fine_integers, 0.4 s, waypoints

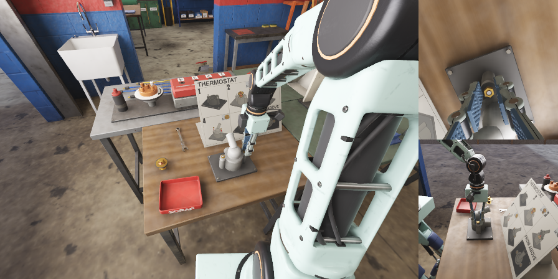R 450 -26 958, -1 0 -100, -98 -18 1, 21. Base. Camera 1 133 1459, 71 -1 -71, -2 -100 0
44956,-2579,95781,24146,-20041,-79,2144,0,0,0

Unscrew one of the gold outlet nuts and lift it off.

44397,-2388,95777,13288,-28450,14,2091,0,2,1
